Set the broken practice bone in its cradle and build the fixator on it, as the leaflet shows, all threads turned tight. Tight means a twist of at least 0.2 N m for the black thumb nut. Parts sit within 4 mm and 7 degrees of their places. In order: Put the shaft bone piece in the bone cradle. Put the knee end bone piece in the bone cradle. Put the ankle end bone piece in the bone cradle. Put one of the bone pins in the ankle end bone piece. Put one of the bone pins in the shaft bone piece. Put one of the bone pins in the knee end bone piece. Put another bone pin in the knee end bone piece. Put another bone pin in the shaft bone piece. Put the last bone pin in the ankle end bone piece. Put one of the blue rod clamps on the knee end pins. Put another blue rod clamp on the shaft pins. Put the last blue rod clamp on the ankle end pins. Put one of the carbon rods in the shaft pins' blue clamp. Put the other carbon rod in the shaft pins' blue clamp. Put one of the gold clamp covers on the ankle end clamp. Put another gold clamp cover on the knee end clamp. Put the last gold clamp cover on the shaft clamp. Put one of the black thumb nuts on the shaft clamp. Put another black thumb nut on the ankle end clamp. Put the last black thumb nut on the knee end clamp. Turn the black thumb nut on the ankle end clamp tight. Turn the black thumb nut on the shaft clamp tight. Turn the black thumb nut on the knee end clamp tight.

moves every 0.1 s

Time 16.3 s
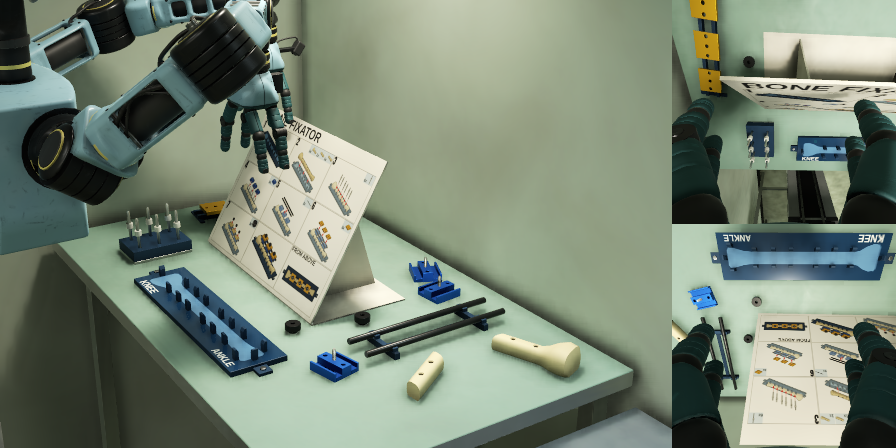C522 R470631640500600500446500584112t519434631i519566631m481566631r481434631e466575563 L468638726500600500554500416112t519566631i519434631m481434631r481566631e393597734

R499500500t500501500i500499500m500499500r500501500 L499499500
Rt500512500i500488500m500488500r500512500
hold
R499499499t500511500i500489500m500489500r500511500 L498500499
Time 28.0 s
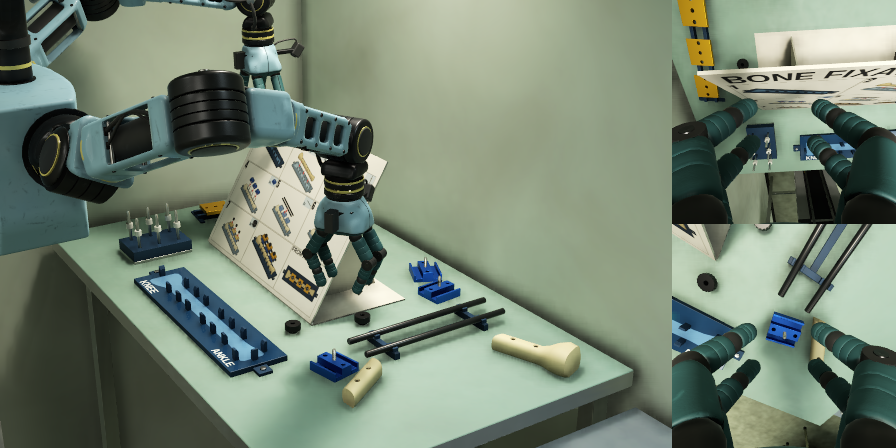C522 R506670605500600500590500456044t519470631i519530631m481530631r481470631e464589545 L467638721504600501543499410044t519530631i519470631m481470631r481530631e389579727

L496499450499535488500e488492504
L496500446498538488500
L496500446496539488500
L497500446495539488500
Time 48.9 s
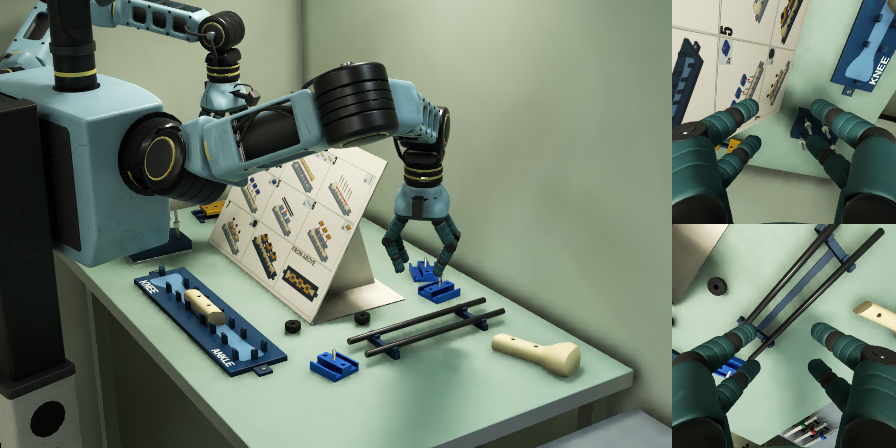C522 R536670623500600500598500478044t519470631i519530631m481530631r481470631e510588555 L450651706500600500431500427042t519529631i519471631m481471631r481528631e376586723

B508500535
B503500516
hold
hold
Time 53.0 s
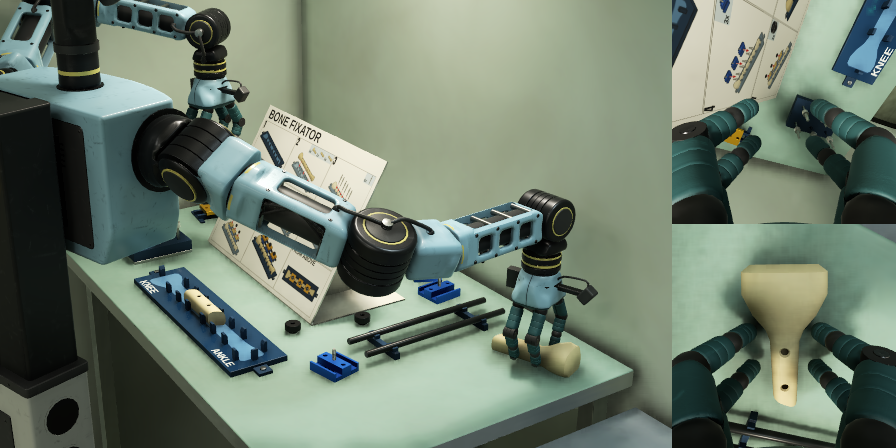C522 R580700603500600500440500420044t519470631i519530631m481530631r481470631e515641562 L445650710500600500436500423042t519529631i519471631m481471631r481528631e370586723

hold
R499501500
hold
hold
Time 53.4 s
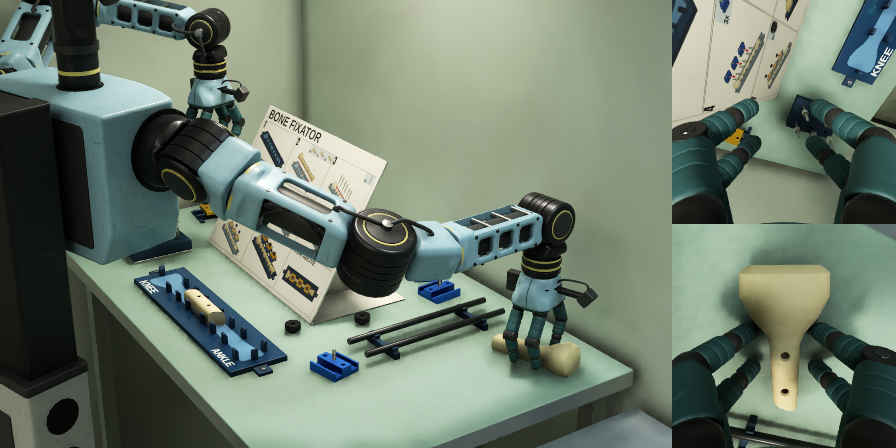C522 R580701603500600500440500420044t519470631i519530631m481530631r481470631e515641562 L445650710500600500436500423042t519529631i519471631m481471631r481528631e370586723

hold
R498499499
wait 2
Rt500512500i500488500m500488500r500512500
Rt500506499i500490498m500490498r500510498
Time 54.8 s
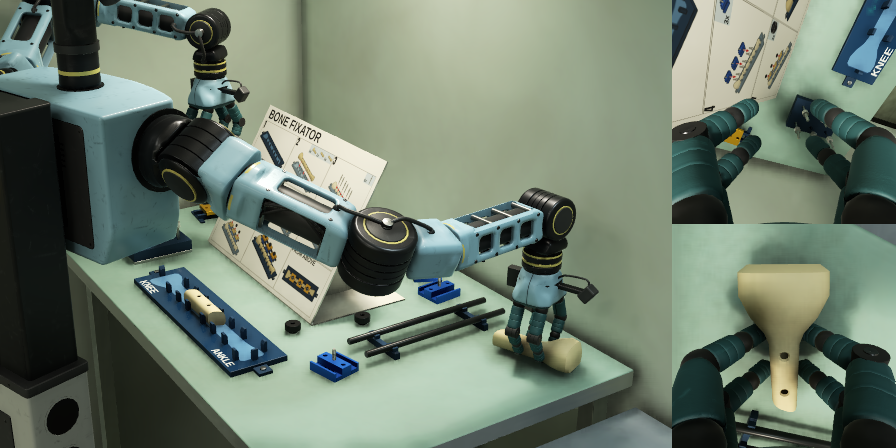C522 R580698603500600500440500420025t519480631i519521631m481518630r481482630e516640562 L445650710500600500436500423042t519529631i519471631m481471631r481528631e370586723

R499478501t500514494i500476489m500479491r500520491
R499485500t500516494i500473488m500477490r500523490
Rt500518493i500470486m500474488r500525488
Rt500520491i500468483m500471485r500528486
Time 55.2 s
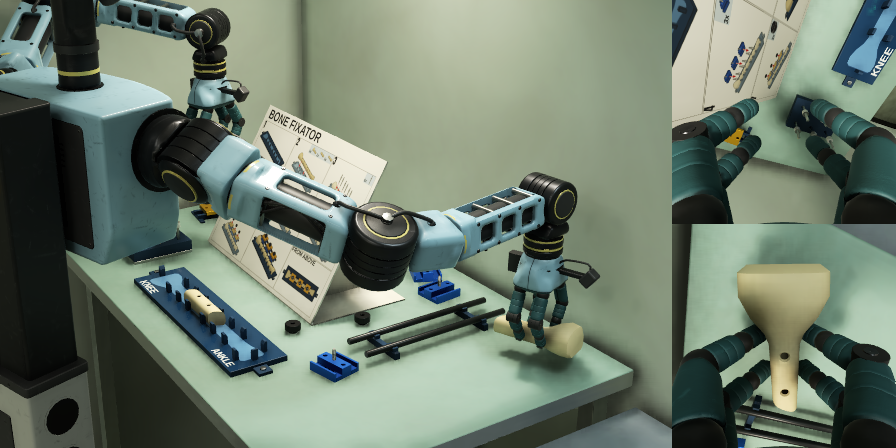C522 R580693604500600500440500420024t518480630i519520631m481518630r481482630e516639562 L445650710500600500436500423042t519529631i519471631m481471631r481528631e370586723

hold
hold
R498497500 L498498500
R498493500t500520491i500467483m500470484r500529485e500495501 L498494500e501495500
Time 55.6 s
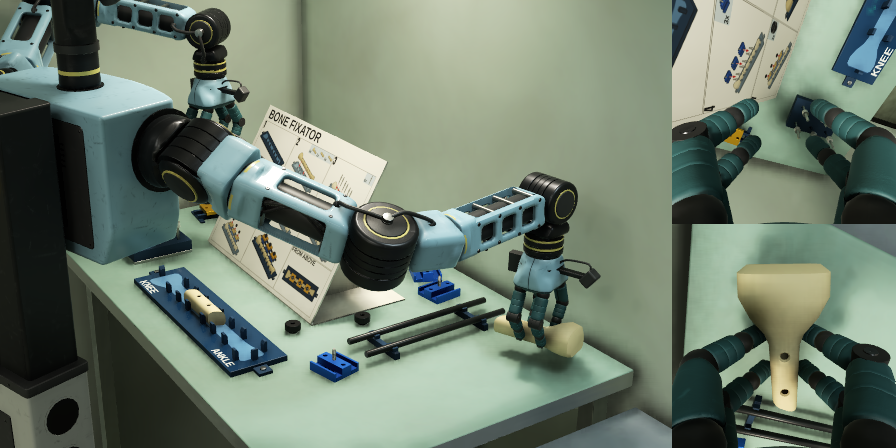C522 R580693604500600500440500420024t518480630i519520631m481518630r481482630e516639562 L445650710500600500436500423042t519529631i519471631m481471631r481528631e370586723

R498487500e500488501 L498488500e501488500
R498480499t500521491i500466482e500481501 L498481500e502481500
R498473499r500530484e500476501 L498474499e501476500
R498467499m500469483e501473501 L498468499e501473500
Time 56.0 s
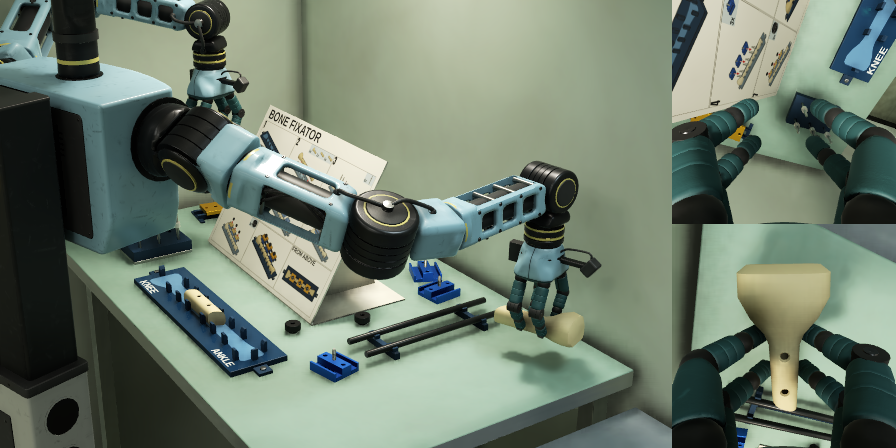C522 R580687604500600500440500420024t518480630i519520631m481518630r481482630e516633561 L445645710500600500436500423042t519529631i519471631m481471631r481528631e370580723

R498468500e501472501 L498468500e501473500
R499470500e501474502 L499471500e501473500
R499472500e500475502 L499473500e502474500
R499472500e500475502 L499473500e502474500
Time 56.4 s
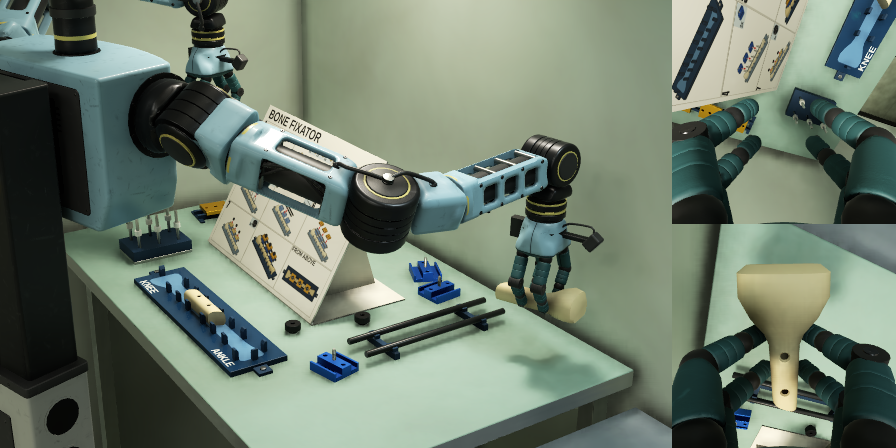C522 R580677604500600500440500420024t518480630i519520631m481518630r481482630e516624561 L445635710500600500436500423042t519529631i519471631m481471631r481528631e370571723

R498473500e500475501 L498474500e501474500
R498474500e500475501 L498475500e501475500
R498475499e500476501 L498476500e501476500
R498474499e500476501 L498475500e502476500
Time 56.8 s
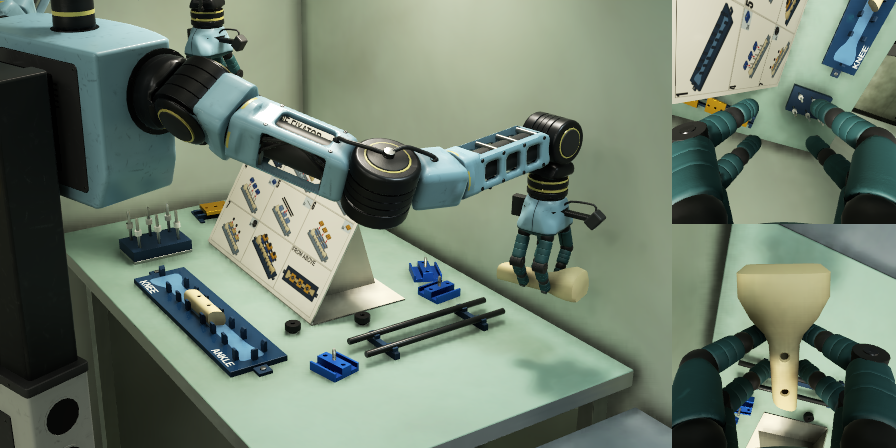C522 R580669604500600500440500420024t518480630i519520631m481518630r481482630e516615561 L445626710500600500436500423042t519529631i519471631m481471631r481528631e369563723

R498475499e500476502 L498476500e502476501
R498472500e500475502 L498474500e502474501
R498471500e500473502 L498472500e502473500
R498471500e500473502 L498472499e502473500
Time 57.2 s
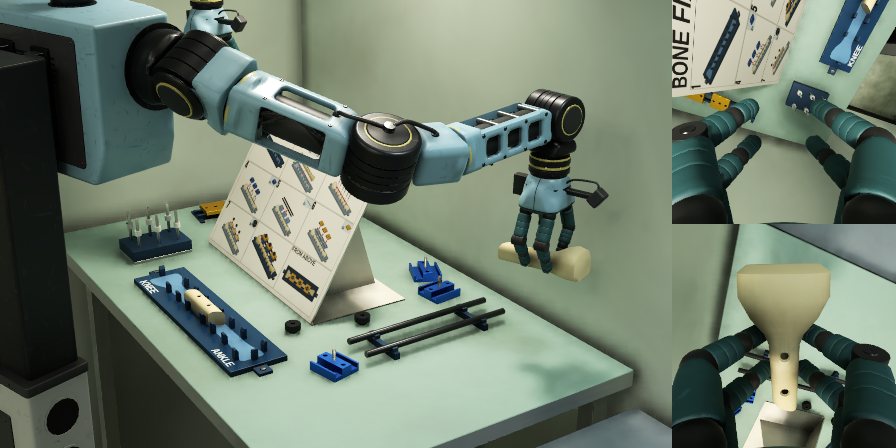C522 R580660604500600500440500420024t518480630i519520631m481518630r481482630e516607561 L445618710500600500436500423042t519529631i519471631m481471631r481528631e369554723

R498472500e500473502 L498472499e502473500
R499472500e500473502 L498473499e502473500
R499474499e500474502 L498474500e502474500
R498478499e500476502 L498479500e502475501
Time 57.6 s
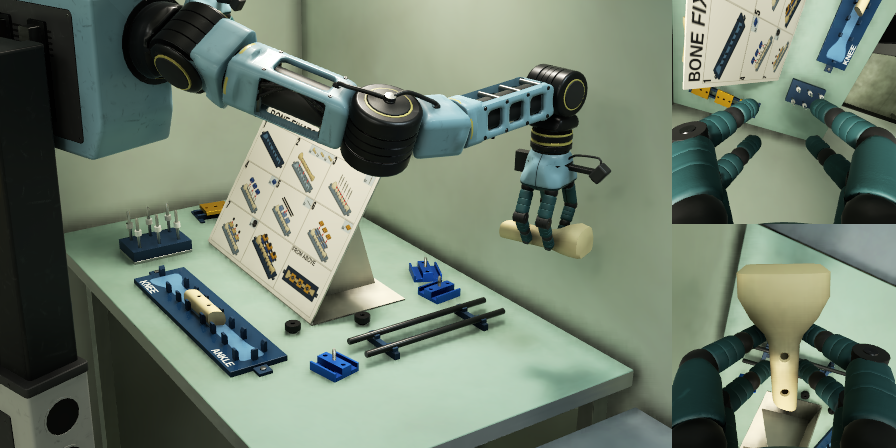C522 R580651604500600500440500420024t518480630i519520631m481518630r481482630e516598561 L445608710500600500436500423042t519529631i519471631m481471631r481528631e370545723

R498485500e499483502 L498486500e502482501
Re500492503
R498496500
hold
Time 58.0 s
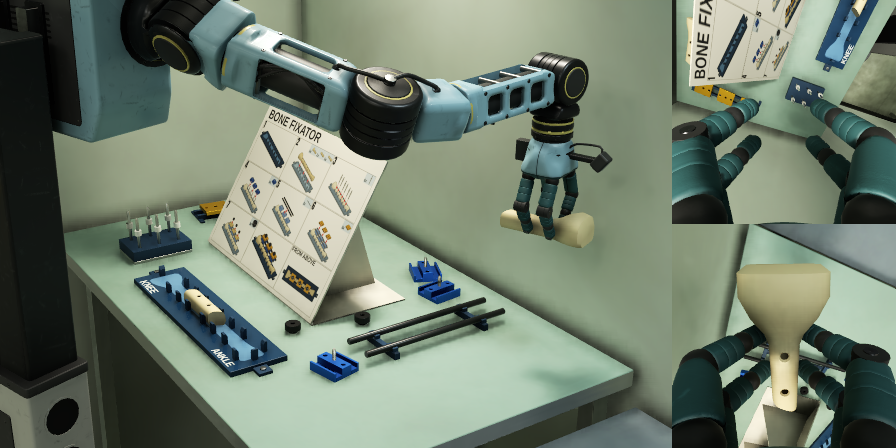C522 R580648604500600500440500420024t518480630i519520631m481518630r481482630e516593562 L445605710500600500436500423042t519529631i519471631m481471631r481528631e370540723

hold
hold
R489491503500495499500
R480483507500490499500 L498499500
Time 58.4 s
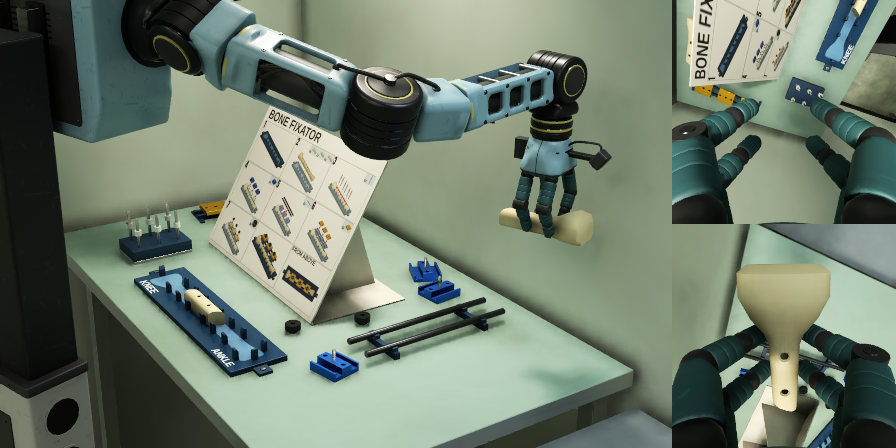C522 R579647604500600500442500419024t518480630i519520631m481518630r481482630e516593561 L445605710500600500436500423042t519529631i519471631m481471631r481528631e370540723

R466476512500483500500
R454474516500477500500
R443479521500471500500
R435487523500467501500
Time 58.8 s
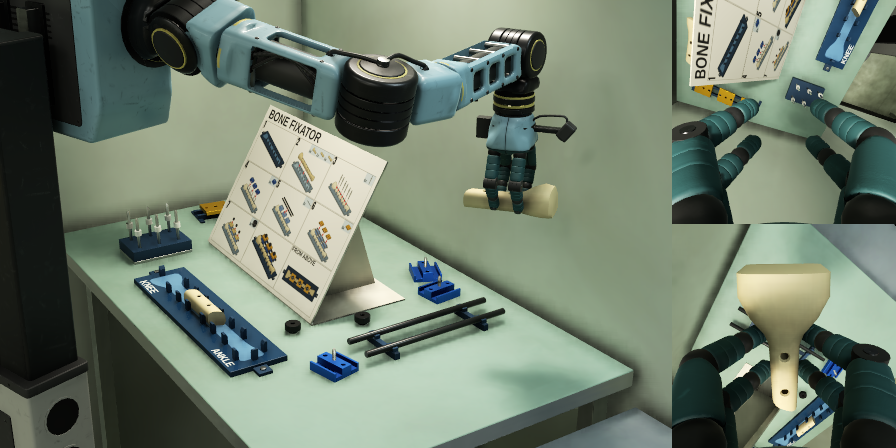C522 R565639610502600500465500406024t518480630i519520631m481518630r481482630e514587553 L445605710500600500436500423042t519529631i519471631m481471631r481528631e370540723

R431494525500464501500
R430498525500464502500
R430499526500464502500
R431499526501464502500
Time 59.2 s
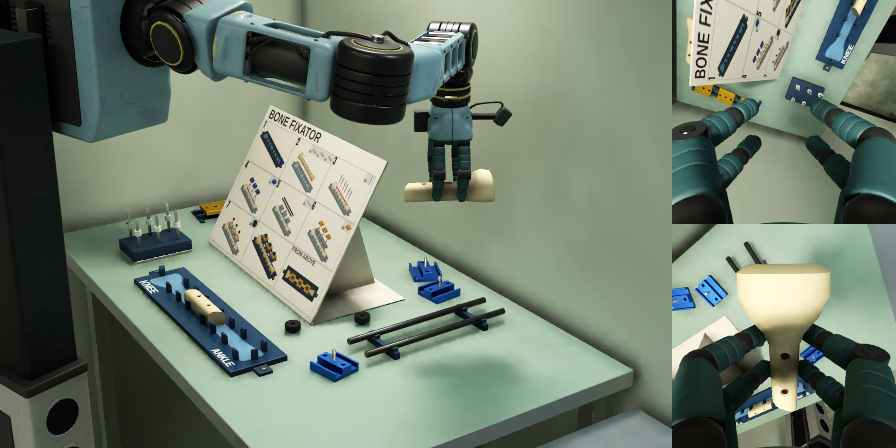C522 R543639619501600499506499400023t518480630i519520631m481518630r481482630e513579548 L445605710500600500436500423042t519529631i519471631m481471631r481528631e370540723

R431499526501464501500
R431499525501464501500
R431501526500464501500
R431503526500464501500
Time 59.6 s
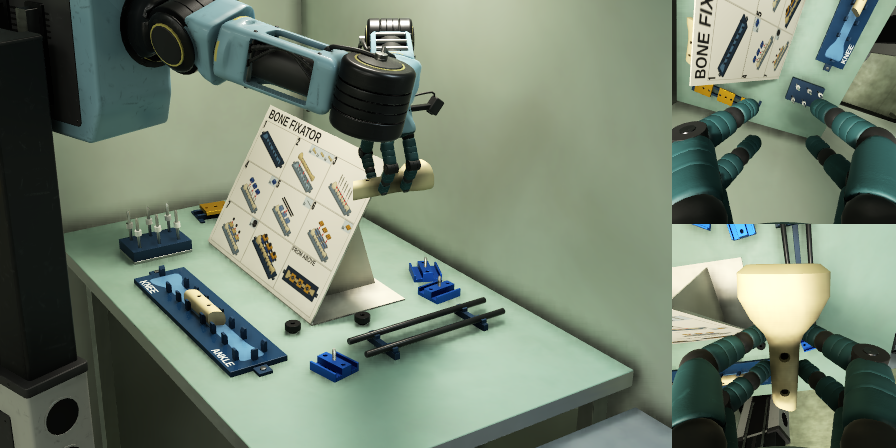C522 R520639628501600500546499411023t518480630i519520631m481518630r481482630e513585550 L445605710500600500436500423042t519529631i519471631m481471631r481528631e370540723

R432507526500464501500i499466481
R432510526500464501500
R434514526501465501500
R434517525501466501500e496537541
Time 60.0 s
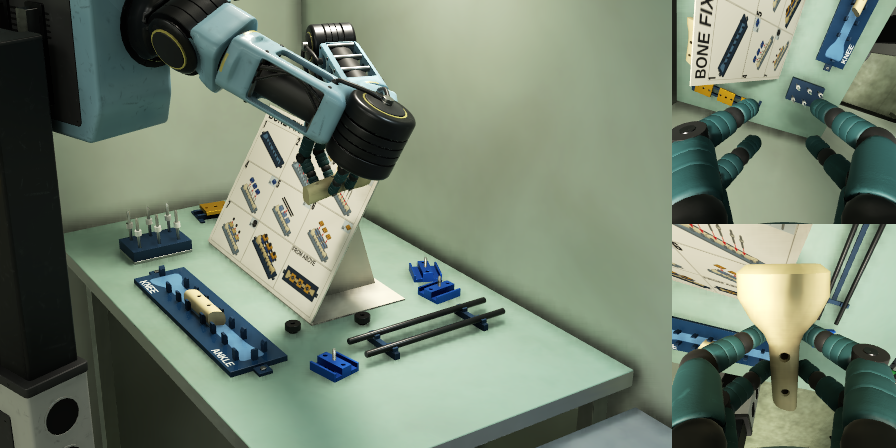C522 R498643637500600500578500437023t518480630i519520630m481518630r481482630e513600561 L445605710500600500436500423042t519529631i519471631m481471631r481528631e370540723

R435521524501467500500e496531543
R436524524500467500500e498524545
R438527523500467500500
R440530523500468501500
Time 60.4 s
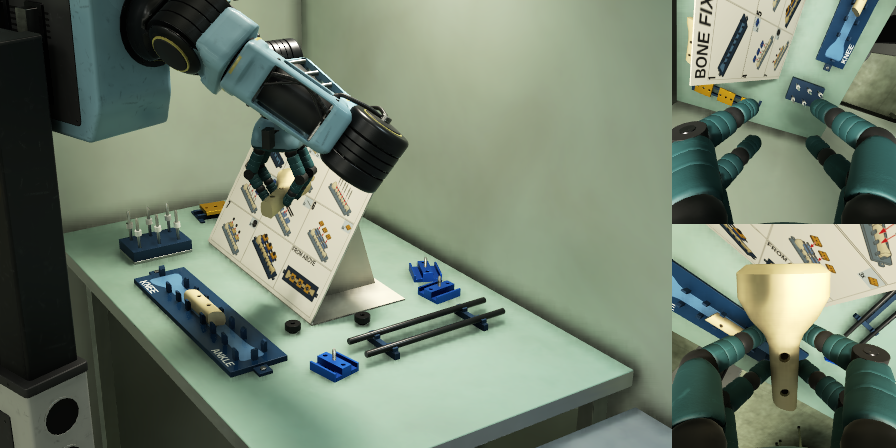C522 R477652645501600500596499471023t518480630i519520630m481518630r481482630e512610576 L445605710500600500436500423042t519529631i519471631m481471631r481528631e370540723

R441533522501469501500
R442536522501470501500e484519544
R443539521501471501500e483515543
R445541520501471501500
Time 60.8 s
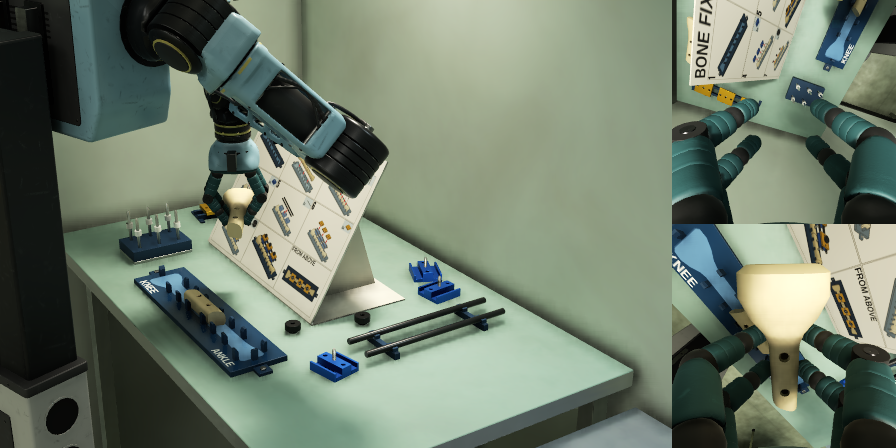C522 R458664653500600500600500505023t518480630i519520630m481518630r481482630e506617592 L445605710500600500436500423042t519529631i519471631m481471631r481528631e370540723

R447542519500472501500
R448544518500472501500
R450544518501474501500
R454543517501476501500
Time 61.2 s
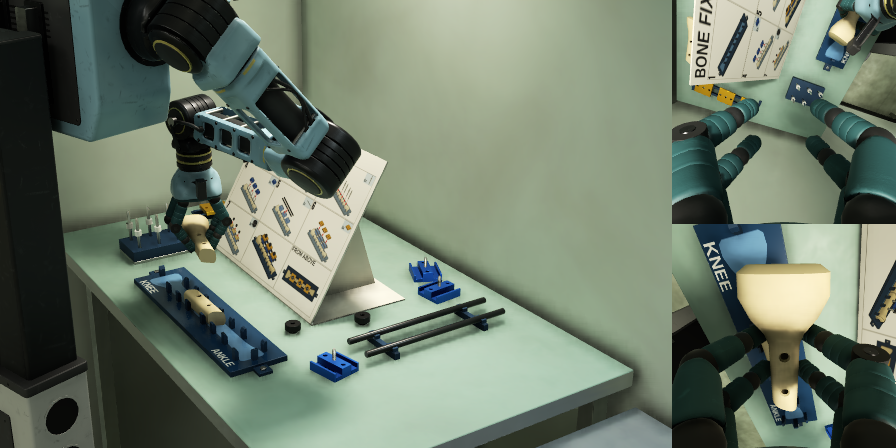C522 R441679659500600499593500537023t518480630i519520630m481518630r481482630e497623605 L445605710500600500436500423042t519529631i519471631m481471631r481528631e370540723

R461537514501480501500
R470530511501484501500
R482519506501490501500t501520492i499465480m499469483r499530484
hold
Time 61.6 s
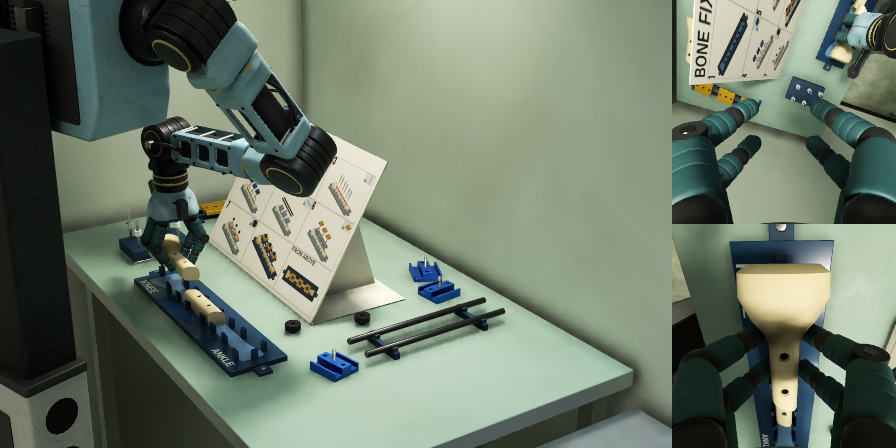C522 R431688663500600500585500553023t519480630i519520630m481518630r481482630e488625613 L445605710500600500436500423042t519529631i519471631m481471631r481528631e370540723

hold
hold
hold
hold
hold
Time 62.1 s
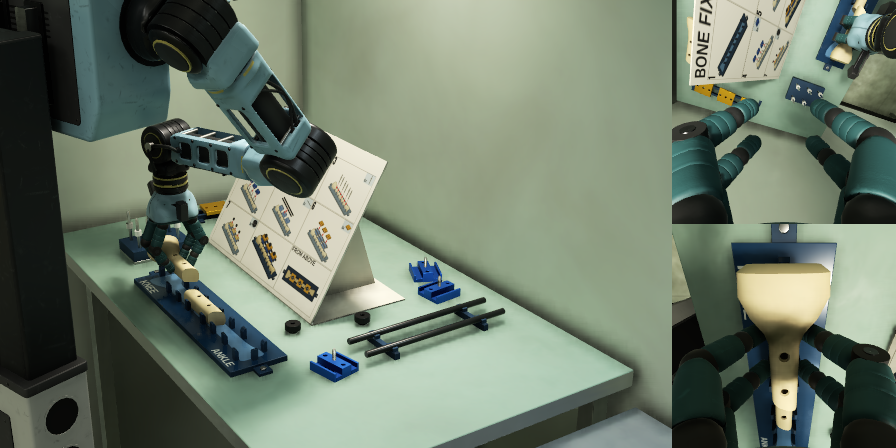C522 R431689663500600500585500553024t519480630i519520630m481518630r481482630e488625613 L445605710500600500436500423042t519529631i519471631m481471631r481528631e370540723

hold
R501500499
R501501498
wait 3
R499501499500500499500
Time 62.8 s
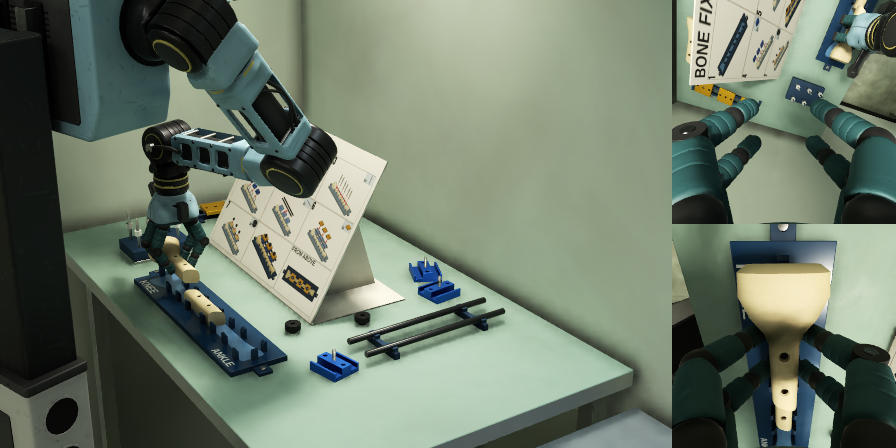C522 R432689663500600500585500553024t519480630i519520630m481518630r481482630e488625612 L445605710500600500436500423042t519529631i519471631m481471631r481528631e370540723

R499504499500501498500
R499506499499501498500
R499507499
R499507499500500499500
